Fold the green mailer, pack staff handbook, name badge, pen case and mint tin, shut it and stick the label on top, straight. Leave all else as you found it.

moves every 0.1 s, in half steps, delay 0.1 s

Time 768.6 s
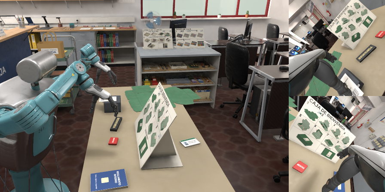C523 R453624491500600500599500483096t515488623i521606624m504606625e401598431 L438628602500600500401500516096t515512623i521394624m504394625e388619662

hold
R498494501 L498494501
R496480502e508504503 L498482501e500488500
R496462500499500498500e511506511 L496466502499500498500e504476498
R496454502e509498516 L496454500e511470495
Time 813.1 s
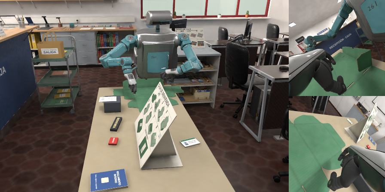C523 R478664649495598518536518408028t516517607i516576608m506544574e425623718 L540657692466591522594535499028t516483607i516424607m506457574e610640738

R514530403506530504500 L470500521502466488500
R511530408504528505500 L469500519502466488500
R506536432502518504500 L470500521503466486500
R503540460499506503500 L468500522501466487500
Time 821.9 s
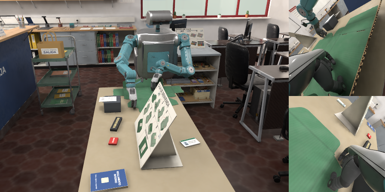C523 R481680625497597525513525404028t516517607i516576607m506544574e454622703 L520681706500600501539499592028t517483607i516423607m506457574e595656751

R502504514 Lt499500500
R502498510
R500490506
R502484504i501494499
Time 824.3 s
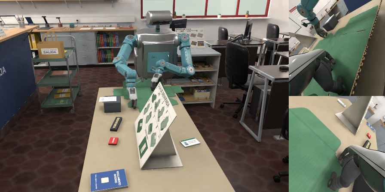C523 R481680627497597524512525404029t516517607i516580607m506544574e452623704 L520681706499600500539500592029t516483606i516421608m506457574e595656751

Li499492504
R502508506i501493500 Li499493505
Ri501492500
Ri501491500
R502506499i501490499 Li499493504
R500500489i501489499 Li499493504
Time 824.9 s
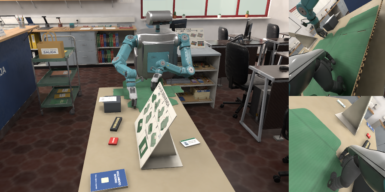C523 R481680627497597524512524404031t516517607i515582608m506544574e450624705 L519681705499600500539500592028t516483606i516422608m506457574e595656750

R496492480i501489498
R495486474i501491498 Li499494504
R495488478i501495498
R499494487i499503500
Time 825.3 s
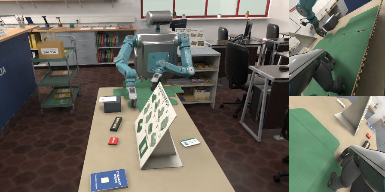C523 R480678624497597525513526404025t516517607i517571607m506544574e454621703 L519681706499600500539500592028t516483606i516422608m506457574e595656750

Ri499506501 Li499495504
Ri499506501
hold
R499504498 Li499495504
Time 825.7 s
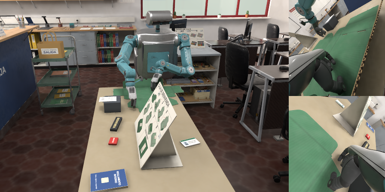C523 R480677623497597525513526404027t516517607i516575607m506544574e456620702 L519681705499600500539500592028t516483606i516422608m506457574e595656750

R500514504
R502526510 Li499496504
R504520514
R502510514
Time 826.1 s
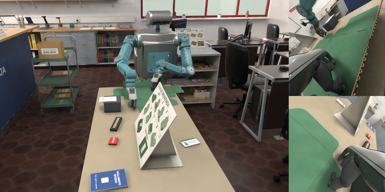C523 R481680624497597525513525404028t516517607i516576607m506544574e455621703 L519681705499600500539500592028t516483606i516422608m506457574e595656750

R503504516 Li499496503
R502504514
R502498510
R503490507
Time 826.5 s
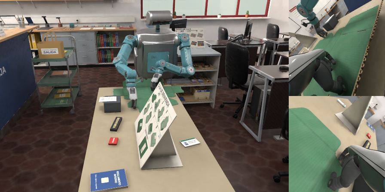C523 R481680626497597524512525404029t516517607i516579607m506544574e451624705 L519681705499600501539500592028t516483606i516423607m506457574e595656750

R502484506i501496500 Li499496504
R502480504i501494499
R502476506i501493499
R503472507i501491499
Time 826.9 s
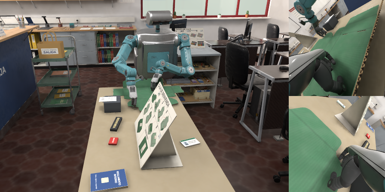C523 R481677627497597525512525404030t516517607i515582609m506544574e450623705 L519681705500600501539500592028t516483606i516423607m506457574e595656750

R506470508i501490498 Li499496504
R506470510i502490498 Lt501500500
R505470513i502489497e487486499
R505474513i502489497
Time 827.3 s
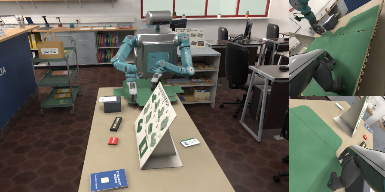C523 R481670628497597525512525404030t516517607i515581609m506544574e448621705 L519681705500600501539499592027t516483606i516424607m506457574e595656750

R506484510i502488497
R501494497i500501500 Li499494504
R495504474i499505502
R491516458i499506502 Li499494504
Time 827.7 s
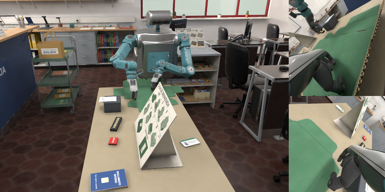C523 R482667630497597525513525404025t516517607i517570606m506544574e446620705 L519681706500600501539499592027t517483606i516424607m506457574e595656751

R494546466
R497570482 Lt499500500
R500568494 Li499493504
R499546498
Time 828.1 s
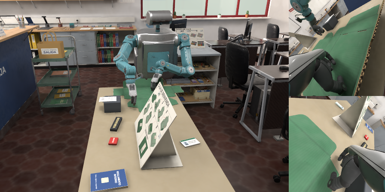C523 R481675624497597526513526404028t516517607i516576608m506544574e454619702 L519681706500600501539499592027t517483606i516424607m506457574e595656751

R501524508
R503510516
R502506521 Li499493504
R504506520
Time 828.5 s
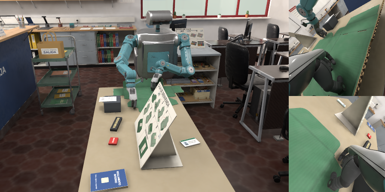C523 R481680625497597525513525404028t516517607i516576607m506544574e453623704 L519681706500600501539499592027t516483606i516424607m506457574e595656751

R501506513 Li499492504
R501506508 Lt501500500
hold
hold
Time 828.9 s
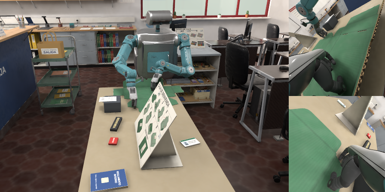C523 R481680627497597524512524404029t516517607i516580608m506544574e450624705 L519681706500600501539499592027t516483606i516424607m506457574e595656751

R500500494i501495500
R497494482
R495488472i500495499
R495486472i500499500 Lt500501500i499491504
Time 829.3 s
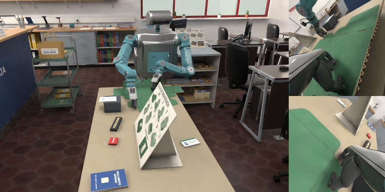C523 R481679625497597525513525404027t516517607i516575608m506544574e452623704 L519681706500600501539499592027t516482606i516424607m506457574e595656751

R497492482i500501500
Ri500502500
Li498491505
hold
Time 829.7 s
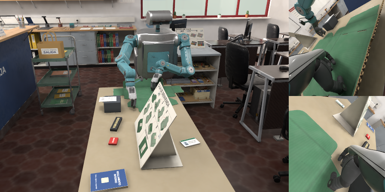C523 R480677622497597525513525404028t516517607i516576608m506544574e457619702 L520681706500600501539499592028t516483606i516424607m506457574e595656751

hold
R499508503
R499514509500502500500
R500518511
R500518511
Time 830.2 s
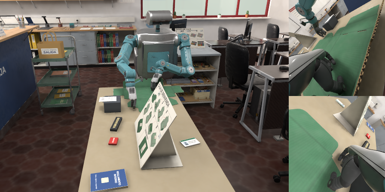C523 R480679624497597525512525404028t516517607i516576608m506544574e455621703 L519681706500600501539499592028t516483606i516424607m506457574e595656751

R500512511
R502506514 Lt499500500
R503506516
R501504513
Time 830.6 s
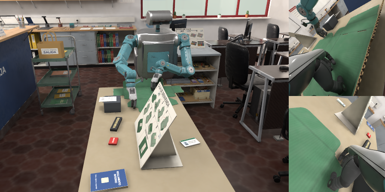C523 R481680627497597525512525404028t516517607i516576607m506544574e452623704 L519681706500600501539499592028t516483606i516424607m506457574e595656751

R502496510
R500488506
R502482504i500495500 Li498490505
R502480504i501494499
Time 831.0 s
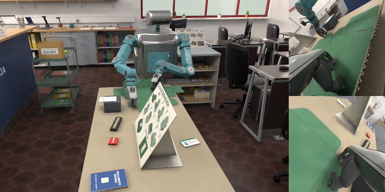C523 R481678628497597525512525404030t516517607i515581608m506544574e449624705 L519681706500600501539499592027t515483606i516424607m506457574e595656751

R502488504i501493499 Lt501500500
Ri501491498
R501502502i501490498
hold
Ri501489498 Li498489505
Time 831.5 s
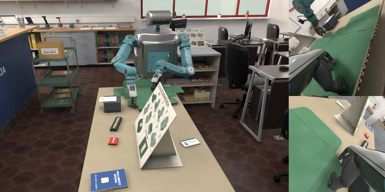C523 R481676628497597525511525404030t516517607i515581608m506544574e449623705 L519681706500600501539499592027t516483606i516424607m506457574e595656751

R502498506i502489497
R503486507i502489497
R502476510i502488497e485488500
R503474512i502488496e484488498
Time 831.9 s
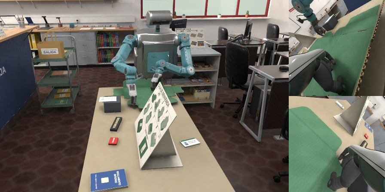C523 R481674628497597524511525404030t516517607i516580608m506544574e448623705 L519681706500600501539499592027t516483606i516424607m506457574e595656751

R504474514i502487496
R506476515 Li498488505
R508484514i502487496
R507494512i502487496
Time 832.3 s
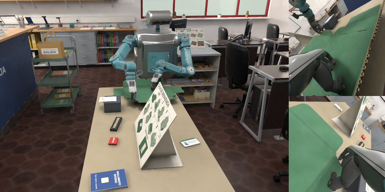C523 R480667629497597524511524404029t516517607i516579608m506544574e445620705 L519681706500600501539499592027t516483606i516424607m506457574e595656751

Ri502486497
Ri502486497 Li498487505
hold
R508506510
R508500514504498500500i502486497
